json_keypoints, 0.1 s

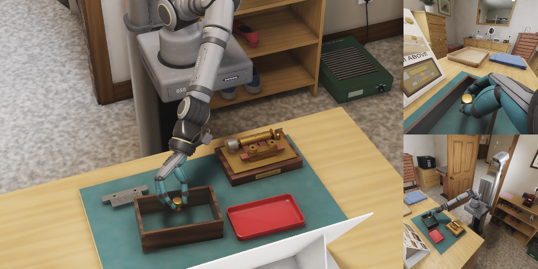R 636 -200 94, 62 6 -78, 8 -100 -2, 15, tips 13 24 105, 20 53 106, 5 51 105. Base. Camera 1693 -472 1221, -73 23 -65, 33 94 -3
{"arm": {"points": [561.1, -207.8, 188.1, 634.1, -182.5, 94.7, 637.0, -217.8, 94.1], "thumb": [13.0, 23.8, 104.8], "index": [20.0, 52.7, 105.6], "middle": [5.3, 51.0, 104.9]}, "base": [0.0, 0.0, 0.000]}

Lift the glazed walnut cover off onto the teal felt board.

{"arm": {"points": [561.0, -208.7, 183.6, 634.8, -189.3, 90.4, 636.8, -210.8, 90.0], "thumb": [13.6, 24.8, 104.3], "index": [20.0, 52.3, 105.6]}}
